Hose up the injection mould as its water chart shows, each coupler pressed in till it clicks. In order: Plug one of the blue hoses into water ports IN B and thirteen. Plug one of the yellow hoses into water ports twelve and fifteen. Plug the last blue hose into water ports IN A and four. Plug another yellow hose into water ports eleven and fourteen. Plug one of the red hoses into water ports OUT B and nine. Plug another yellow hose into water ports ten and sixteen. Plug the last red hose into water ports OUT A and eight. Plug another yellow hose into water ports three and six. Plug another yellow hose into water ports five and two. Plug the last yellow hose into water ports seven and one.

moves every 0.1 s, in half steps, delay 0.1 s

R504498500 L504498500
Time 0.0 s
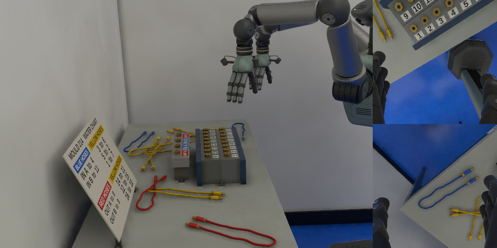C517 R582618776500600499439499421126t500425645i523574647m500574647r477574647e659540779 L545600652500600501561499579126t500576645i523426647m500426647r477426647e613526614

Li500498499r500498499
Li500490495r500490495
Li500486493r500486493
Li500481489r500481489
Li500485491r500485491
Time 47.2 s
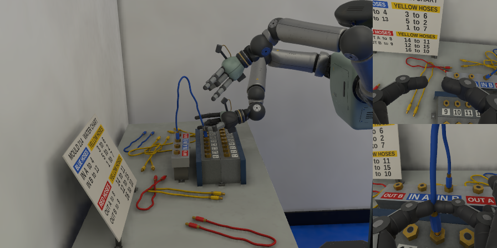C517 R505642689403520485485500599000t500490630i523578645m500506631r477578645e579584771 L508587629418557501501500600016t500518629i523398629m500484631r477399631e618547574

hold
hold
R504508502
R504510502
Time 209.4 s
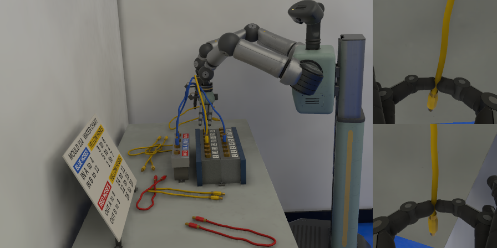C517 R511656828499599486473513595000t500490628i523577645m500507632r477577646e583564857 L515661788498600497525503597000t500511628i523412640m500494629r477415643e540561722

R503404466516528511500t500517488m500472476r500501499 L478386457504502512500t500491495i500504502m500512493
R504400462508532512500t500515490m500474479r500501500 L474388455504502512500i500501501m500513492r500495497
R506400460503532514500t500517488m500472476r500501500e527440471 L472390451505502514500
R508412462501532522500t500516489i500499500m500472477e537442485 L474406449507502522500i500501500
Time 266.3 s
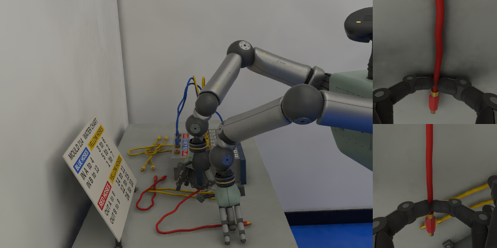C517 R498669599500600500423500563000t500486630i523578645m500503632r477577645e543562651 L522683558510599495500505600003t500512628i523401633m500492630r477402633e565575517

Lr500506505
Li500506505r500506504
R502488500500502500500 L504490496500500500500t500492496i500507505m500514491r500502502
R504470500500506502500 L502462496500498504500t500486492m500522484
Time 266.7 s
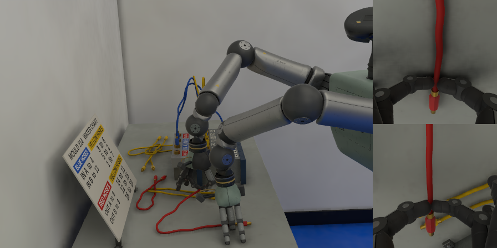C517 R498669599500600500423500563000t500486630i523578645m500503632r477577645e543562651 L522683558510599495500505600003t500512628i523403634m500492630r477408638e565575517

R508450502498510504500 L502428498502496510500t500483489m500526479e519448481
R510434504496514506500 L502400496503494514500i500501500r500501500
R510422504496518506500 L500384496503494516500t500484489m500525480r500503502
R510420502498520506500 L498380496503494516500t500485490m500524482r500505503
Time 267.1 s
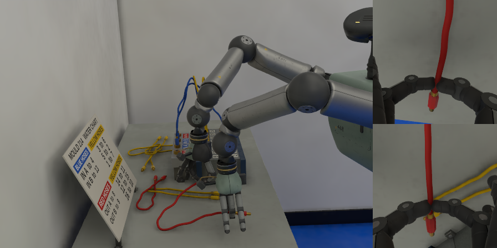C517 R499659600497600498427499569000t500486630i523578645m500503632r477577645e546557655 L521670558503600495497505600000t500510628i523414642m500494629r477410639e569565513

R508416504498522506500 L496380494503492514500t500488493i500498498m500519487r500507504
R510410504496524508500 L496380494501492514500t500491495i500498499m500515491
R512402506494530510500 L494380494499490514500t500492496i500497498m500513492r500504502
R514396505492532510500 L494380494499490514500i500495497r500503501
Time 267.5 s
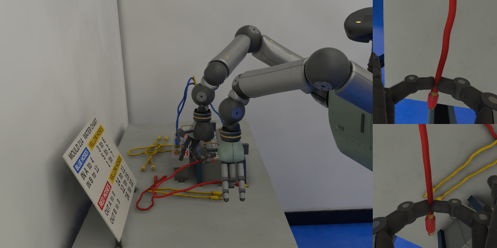C517 R501641600491600496440498580000t500486630i523578645m500503632r477577645e552549660 L520644557492600496491503600000t500511628i523417644m500494630r477417643e578550508

R514404505489532518500 L494394494499488522500
R516426503487532535500e544476550 L496422494495488536500r500502501
R516450505484530547500e542486558 L498446496492490548500r500503501
R516462503480526553500 L498460494492492556500
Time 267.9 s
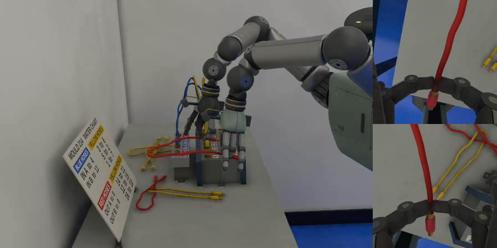C517 R503622602475596492461497592000t500486630i523578645m500503632r477577645e561543670 L517622556475596493482503598000t500511629i523413641m500493630r477420644e587539507

R506458498480518553500 L490458490492494556500
R488442490482510549500 L477444483492496552500
R471426485486506545500 L467428475492498546500e534472499
R463418483490502542500 L463420471492500542500
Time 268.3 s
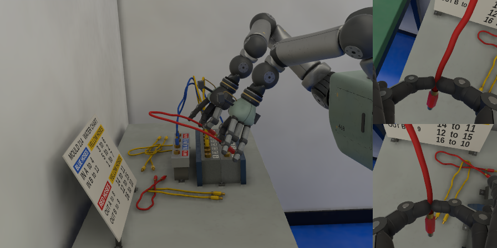C517 R503611602439578485476500597000t500486630i523578645m500503632r477577645e568542680 L514611554439578485477501597000t500511629i523412641m500493631r477423645e595533504

R461416482492500540500e514488497 L465416469492500540500
R459414484492500538500t500512492m500482487e512488496 L463414467492500540500t500491494m500515490
R459414484492500538500t500514491m500480485r500501500 L463416469492500538500
R459414482492500540500t500516489m500478482 L463416471492500538500t500489493m500518488
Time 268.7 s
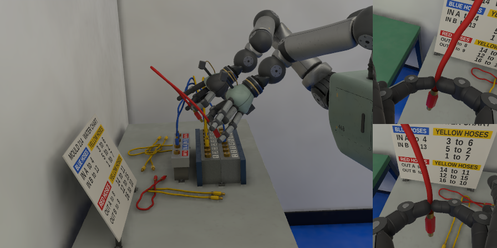C517 R493593598419555481477500597000t500486631i523578645m500503632r477577645e571539681 L505593547419555481477500597000t500511629i523412641m500493631r477423645e602529503

R461422484492500538500t500517488m500475479 L463420471494500538500t500487492m500520486
R463426485493500534500t500519486m500473476 L465426473493500534500t500486490m500522483
R472440489495500528500t500521485m500472474 L473440477493500528500t500484489m500524480e506496500
R480454491495500522500r500500499 L481454485495500522500t500483488m500527478
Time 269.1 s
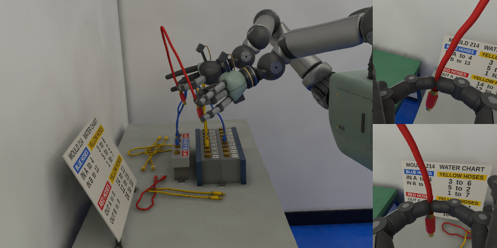C517 R484575594407530478477500597000t500486630i523578645m500502632r477578645e571539680 L496575541407530478477500597000t500510628i523412641m500494630r477423645e605527501

R488470494497500514500 L490470490497500514500
R498486498498500506500 L498486496500500506500t500484489m500525480
R502496498t500519486m500473476r500499500 Lt500487491i500501500m500521485r500502501
Rt500516489i500498501m500477482r500497501 Lt500490494i500502501m500516490r500504502
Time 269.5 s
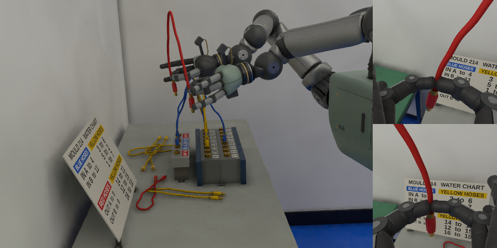C517 R480568593404519477477500597000t500487631i523578645m500503632r477578645e570539679 L493568539405520477477500597000t500510629i523412641m500494630r477423645e606527501

Rt500512492i500497501m500482487r500496502 Lt500491495i500501500m500514491r500502501
Rt500511493i500498500m500484489r500498501 Li500503502
Rr500501500 Lr500498499
Ri500502499m500484488 L504500500
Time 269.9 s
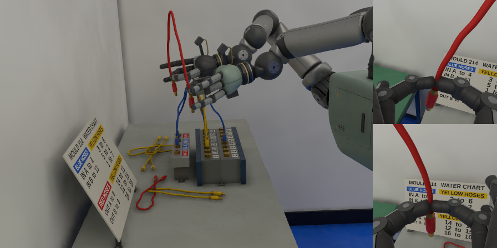C517 R480568593404519477477500597000t500486631i523575646m500503632r477575646e570539679 L493568539405519477477500597000t500511629i523414642m500494631r477425647e606527501

Li500499499r500498499
Rr500501500
hold
Ri500501500 Li500502501
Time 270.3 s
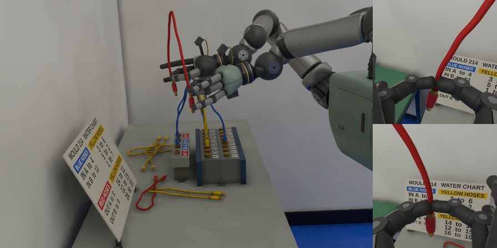C517 R480568593404519477477500597000t500486631i523577645m500503632r477577646e570539679 L493568539405520477477500597000t500511629i523415642m500494631r477423646e606527501

B500499499
Li500503502 B495494494
B487484484
Li500501500 B477473473
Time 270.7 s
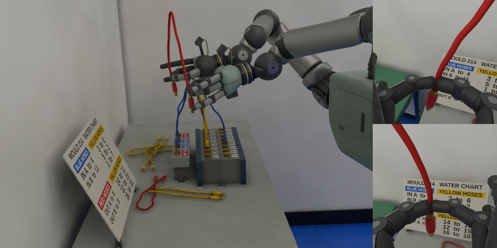C517 R480569596404519479478500598000t500486631i523578645m500503632r477577646e571539681 L493569541404520479478500598000t500511629i523417643m500494631r477423645e606527502

L511492516498500502500i500499499 B469464464
Li500500499 B463458457
Li500502501 B461455453
Li500504502 B461455453
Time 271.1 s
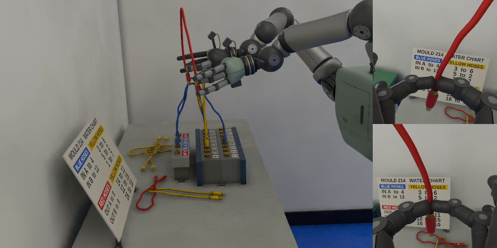C517 R494568636402519490490500599000t500486631i523578645m500503632r477577646e590539705 L500568580402519490490500599000t500511629i523418643m500494631r477423645e607526524

Li500504502 B464459457
B469465463
B477474472
B486484482
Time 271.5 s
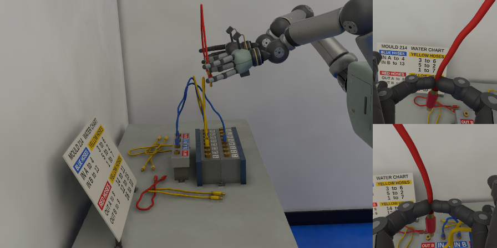C517 R512568675402519501502500600000t500486631i523578645m500503632r477577646e617539733 L511568619402519502502501600000t500511629i523422645m500494631r477423645e610527551

hold
hold
L496500492
hold
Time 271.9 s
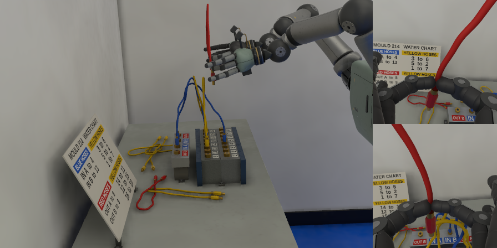C517 R514569678402519503503500600000t500486631i523578645m500503632r477577646e623539738 L512569623402519504504500600000t500511629i523422645m500494631r477423645e611527557

hold
hold
hold
hold
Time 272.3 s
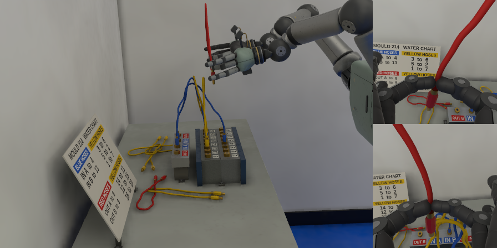C517 R515568680402519504504500600000t500486631i523578645m500503632r477577646e624539739 L513568624402519504504500600000t500511629i523422645m500494631r477423645e611527557

L500500496
hold
hold
R506496500
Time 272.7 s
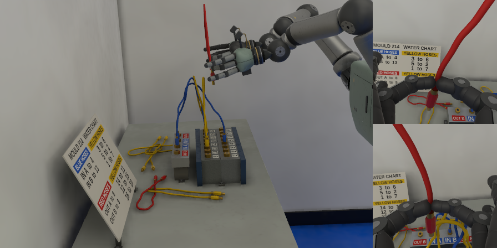C517 R514568679402519504504500600000t500486631i523578645m500503632r477577646e624539739 L512568623402519504504500600000t500511629i523422645m500494631r477423645e611527557

hold
R502498498
R494508490500502500500 L492512492500502500500
R481524483500506498500 L475536483500504500500
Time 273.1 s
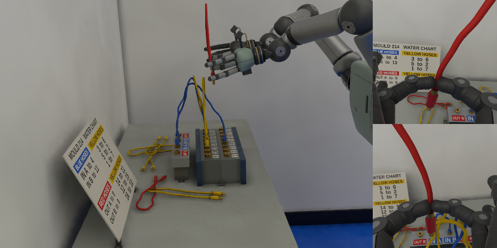C517 R514568679402519504504500600000t500486631i523578645m500503632r477577646e624539739 L512568624402519504504500600000t500511629i523422645m500494631r477423645e611527557

R465542471500512498500 L455562470500506498500
R452556462500516498500 L438582462500508498500
R446566456500516498500 L430592457502510500500t500490494m500516490
R446566456500518498500 L430596457502510500500t500488492m500518487r500499500e443584434
